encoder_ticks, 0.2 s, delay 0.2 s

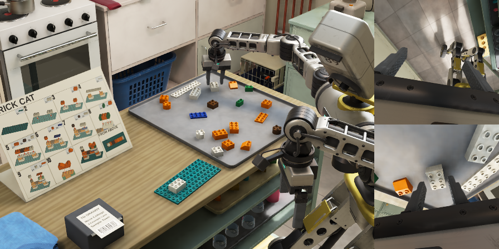R joints 88 86 -91 61 -100 82 -116, 341 -702 42, 0 -21 -98, 100 3 0, 44. L joints 4 121 19 105 127 -102 24, 318 377 283, 0 0 -100, 0 -100 0, 110. Torso joints 306. Base. Camera 631 1316 1081, -7 -85 -52, -100 9 0
3054,3031,1008,2743,916,2982,728,44,2099,3423,2270,3246,3492,885,2317,110,306,0,0,2048

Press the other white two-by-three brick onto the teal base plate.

3028,3026,996,2736,933,2947,727,44,2099,3422,2269,3246,3492,885,2317,110,306,0,0,2048
